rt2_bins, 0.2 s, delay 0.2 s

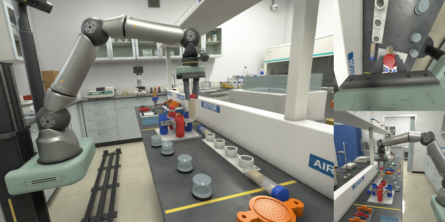R 592 -103 202, 1 0 -100, -96 -29 -1, 33. Camera 342 -735 283, 22 96 -20, 97 -23 -5

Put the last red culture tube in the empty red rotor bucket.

0 119 148 128 129 128 107 193
